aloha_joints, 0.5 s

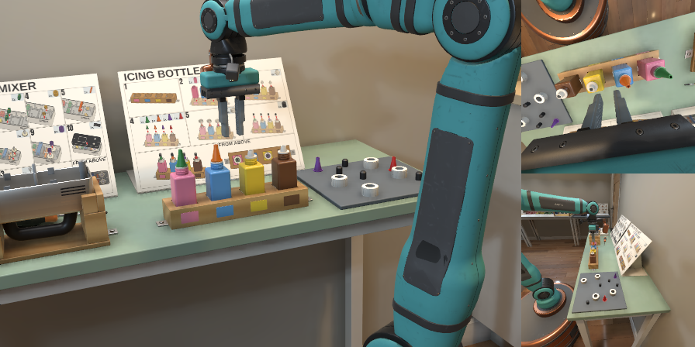R joints 0 -14 111 0 83 23, 510 2 178, -1 0 -100, 39 92 0, 20. Camera -494 848 506, 70 -64 -31, -68 -73 -4
[-0.001, -0.247, 1.945, 0.004, 1.448, 0.397, 0.19]

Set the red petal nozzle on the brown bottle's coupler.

[0.362, -0.263, 1.991, 0.000, 1.418, 0.035, 0.21]
